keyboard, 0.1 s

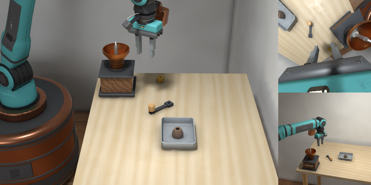R 9 746 1422, 0 100 1, -86 0 51, 40. Camera 939, -1 54 84, 100 2 0

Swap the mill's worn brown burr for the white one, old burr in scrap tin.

> d13 f15 s8 e4
